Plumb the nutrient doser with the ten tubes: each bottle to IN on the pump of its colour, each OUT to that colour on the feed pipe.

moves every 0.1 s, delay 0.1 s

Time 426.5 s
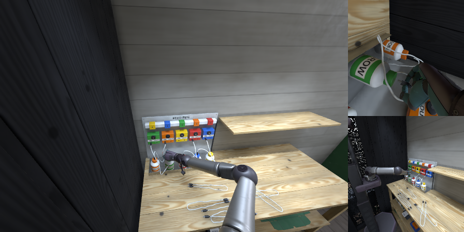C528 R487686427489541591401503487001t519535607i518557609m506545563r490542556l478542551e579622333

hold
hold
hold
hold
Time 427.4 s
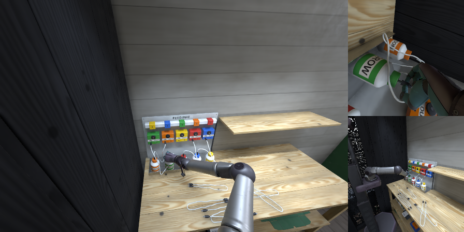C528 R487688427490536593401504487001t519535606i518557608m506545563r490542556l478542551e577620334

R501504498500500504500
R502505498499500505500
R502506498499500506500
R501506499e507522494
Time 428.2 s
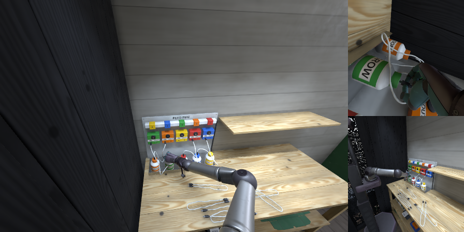C528 R487689428487535593401496487001t518535606i518557609m506545563r490542556l478542551e580630332

hold
R500506498500500498500
R499507498500500497500
R499508498
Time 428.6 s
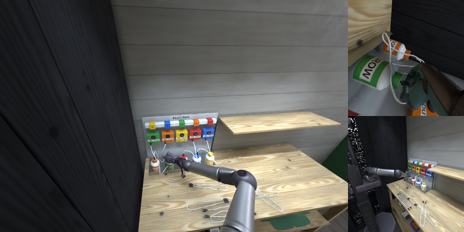C528 R487690428487535593401496487001t518535606i518557609m506545563r490542556l478542551e580630332

hold
hold
hold
Rt504525483i506475481r500501500
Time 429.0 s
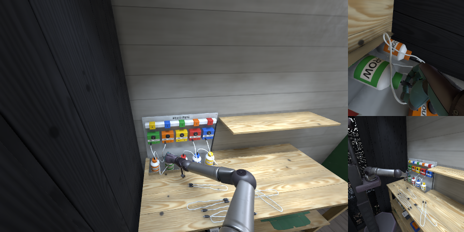C528 R487690428488535593401498487001t517535606i518557609m506545563r490542556l478542551e580630332

Rt505530476i508471474
R501509498499500501500t505531475i508470473
R501511498499500502500
R501511498e502512497
R501509498499500501500e501510498
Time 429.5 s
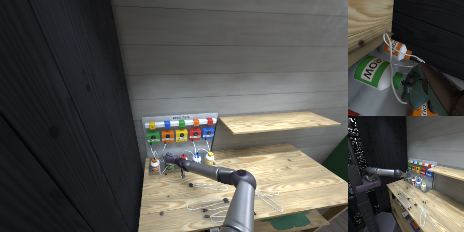C528 R487690428487535593401497487000t515537606i518559609m506545563r490543556l478542551e580631332

hold
R500508498
hold
hold
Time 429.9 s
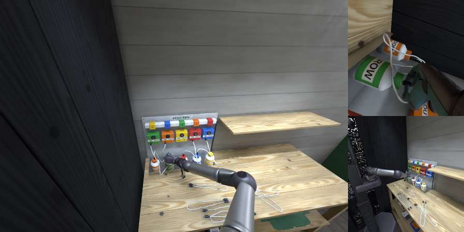C528 R487691428487535593401496487000t514538605i518559608m506545563r490543556l478542551e581632332

R498504498501500493500t508526480i508469476
R497500498501500488500t507525481i507470477
R497499498501500488500t506519487i505477484m500499503r500499502l500499501
Rt504506496i502491494m500498507r501497504l501499503
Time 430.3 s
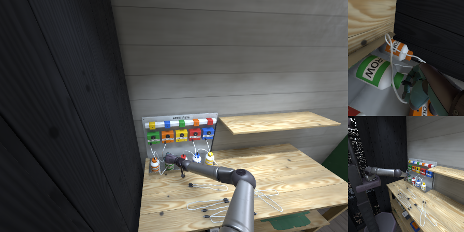C528 R487691428489535593401503487000t515538606i518559608m506545563r490543556l478542551e579629332

Rt502496500i500502499m500499507r500498508l501497506
Rt501495501i499504500m500499508r500499507l501498507
Rt501495501i499505500m500499504r500500505
Rm500499503
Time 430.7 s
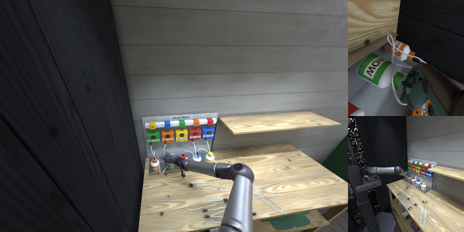C528 R487691427491536593401508488004t517533606i518561608m506543571r490540564l479539557e577622334

R500494499497499502500t501498500i500501500m500501502r500500502l500500501
R500489500493499503500i500499500r500500501l500500501
R501485501490499505500t501500500
R502484502489499505500
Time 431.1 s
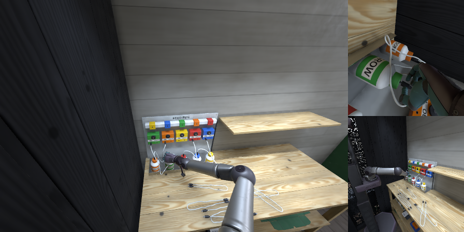C528 R487689427490540591401505486008t518530606i518563608m506543574r490540566l479539559e578624333

R502488501492500504500
Rt499501500
hold
hold
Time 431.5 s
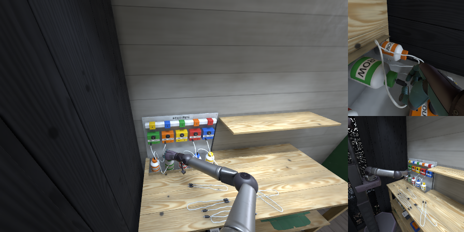C528 R487686428488547587401500486007t519531606i518562608m506544574r490540566l479539560e582633330

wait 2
Rt498500500
hold
R501499499
hold
Rt499499501
hold
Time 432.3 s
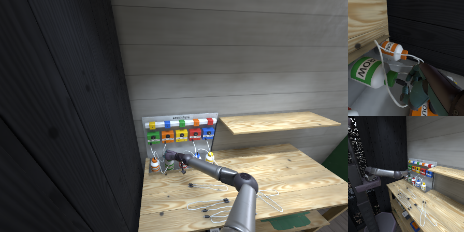C528 R487686428488547587401500486006t517532607i518562608m506544574r490540566l479539560e582634330

hold
Rt500504500i501495500
hold
Ri500495500
Rt500502500i500495500
Ri500500499
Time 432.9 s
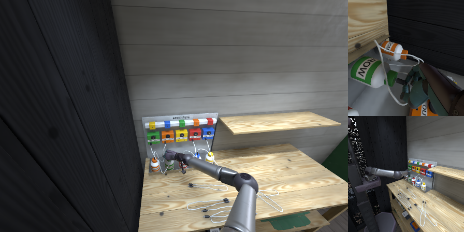C528 R487686428488547587401500486000t518536607i518558608m506544574r490540566l479539560e582634330

Rt500497499i500499499
Rt501505496i502491495m500500499r500500499l500500499
Rt502515490i504482490m500500497r500500497l501500497
Rt503525483i506476482
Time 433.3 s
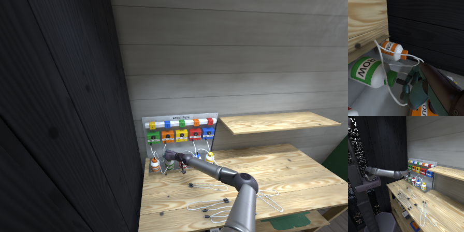C528 R487686428487547587401500486000t518535606i519557608m506544573r490540566l478539559e582634330

Rt504527480i507474478m500500497r500500497
Ri506477481m500500497r500500497l501500497
Rt503523483i506477483m500500497
Rm500500497r500500497
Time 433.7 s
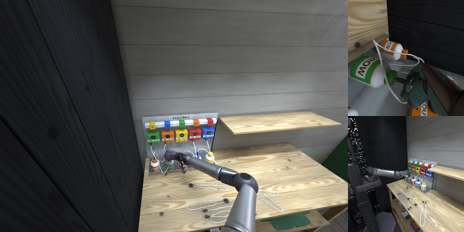C528 R487686428488547588401500486000t519540603i519553605m507544569r490540562l479539556e582634330

Rt503523483m500500497r500500497l500500498
Ri506476482m500500497l500500498
Rt503524482m500500497r500501497l500501498
Rm500500497
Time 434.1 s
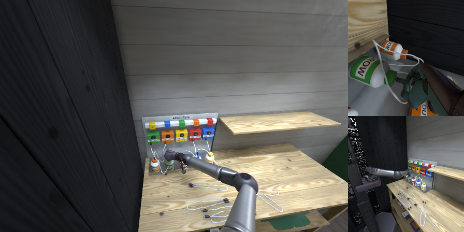C528 R487686428488547588401500486000t519540604i519554606m507544566r491540559l479539553e582634330

R500502498m500501498l500501499
R500503499i506475481m500501498r499501499l500501499
R501506500
R501508500r499501499l500501499
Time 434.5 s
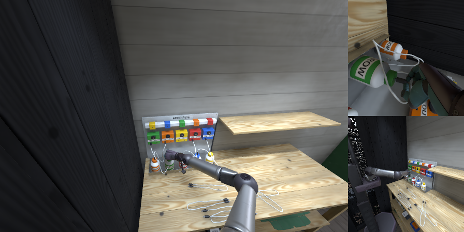C528 R487686428488547588401499486000t519541604i519554606m507545563r490541557l479541552e582634330

Rr500501499
R501508499
Rr500501499l500501500
hold
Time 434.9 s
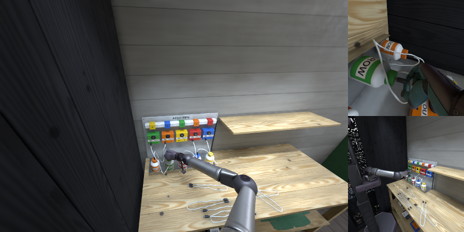C528 R487686429487547588401499486000t519541604i519554606m507545563r490542556l478541551e582637330

hold
R500508499i506475482
hold
R500510500
R501512500
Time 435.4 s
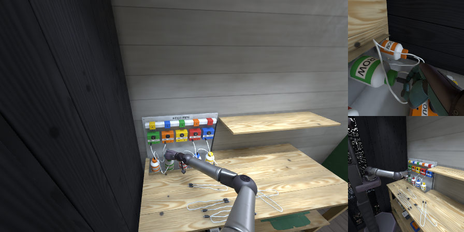C528 R487686429487547588401499486000t519541603i519554605m507545563r490543556l478542551e582637330

hold
Rt503523483
hold
hold
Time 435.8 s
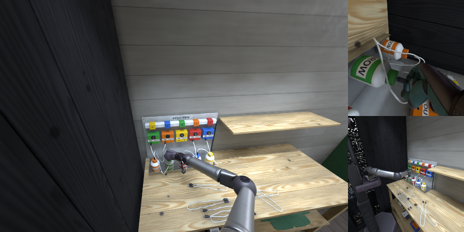C528 R487687430487547588401499486000t519541603i519554605m507545563r490543556l478542551e582638330

R500512498
R500513498
R500515498
R500516498
hold
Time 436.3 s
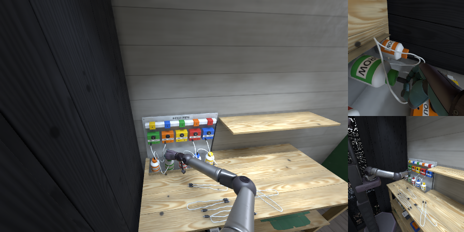C528 R487687430487547588401499486000t519541603i519554605m507545563r490543556l478542551e581639330

Rt503523484
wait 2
R500516497
R500517497
R500518497
R500519497
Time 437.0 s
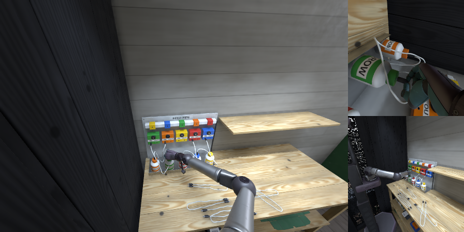C528 R487687430487547588401498487000t519541603i519554605m507545563r490543556l478542551e581639330

R500516497
hold
hold
R499506498t503522485i506476484
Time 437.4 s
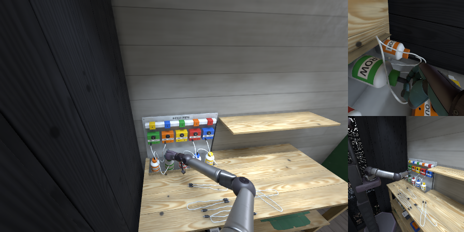C528 R487688431487547588401499487000t519541603i519554605m507545563r490543556l478542551e581640330

R499498499t503521486i505477485
R499497500t501514491i503484491m500500503r500499502l500499501
R499497500t499500500i500500499m500499506r500498506l501498505
Rt498489504i498512502m500499510l501497506
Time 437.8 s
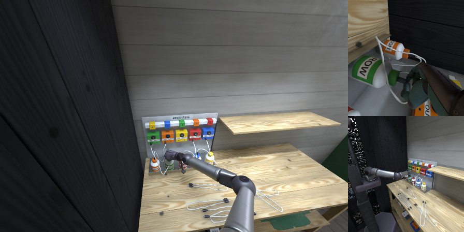C528 R487688430488548587401499486000t519540604i519554606m507545563r490542556l478542551e581638330

Rt498486504i498514502m500499509l501498507
Rt498485504i498514502r500500502l500499504
Rt498489501i499505501r500500502l500500502
Rt499493499r500500502l500500501
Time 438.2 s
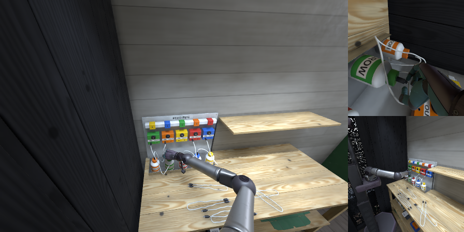C528 R487687430488547587401500486011t518528607i517567607m507543573r490541562l479539558e581638330

R501499498t498489498i500505500r500500502
R501497493t498490498i499506500r500500502
R502495486t498491498r500500502
R503490477t498495499
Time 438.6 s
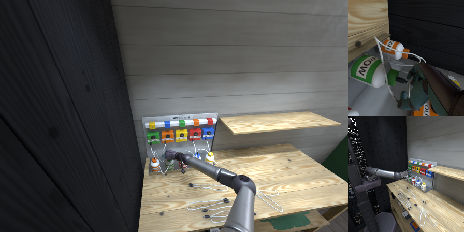C528 R487687429488547587401500486025t517518606i517572608m507543574r490541564l478539559e582637330

R504484469t499497498
R505474464t500499498e500422498
R506468464t500500498e499425492
R505475474t501502499e499450492
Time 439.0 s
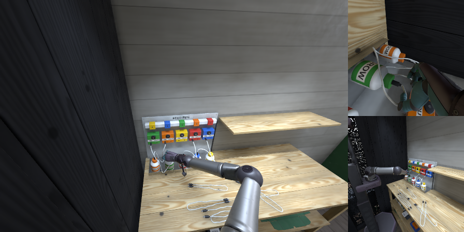C528 R488682421487546588401500486028t516516607i516574608m507543574r490541566l478539559e583617330

R503487486t501503500e499474495
R501496495t501503500
hold
hold
